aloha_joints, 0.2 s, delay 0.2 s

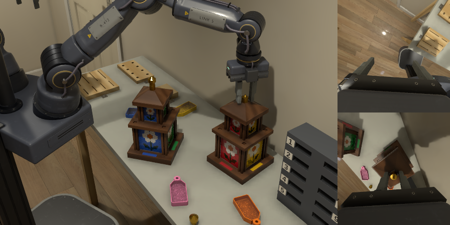R joints 34 40 -56 54 29 79 -122, 313 -705 251, 0 0 -100, 71 -70 0, 29. L joints 6 8 -10 94 -19 74 -12, 401 382 334, 0 0 -100, 0 -100 0, 110. Torso joints 581. Base. Camera -635 -1119 885, 67 49 -56, 57 -82 -4
[0.107, 0.137, -0.181, 1.632, -0.324, 1.288, -0.208, 1.00, 0.595, 0.707, -0.985, 0.941, 0.504, 1.387, -2.135, 0.27, 0.581, 0.000, 0.000, 0.000]

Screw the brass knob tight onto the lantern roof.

[0.107, 0.137, -0.181, 1.632, -0.324, 1.288, -0.208, 1.00, 0.590, 0.695, -0.987, 0.928, 0.496, 1.407, -2.128, 0.31, 0.581, 0.000, 0.000, 0.000]
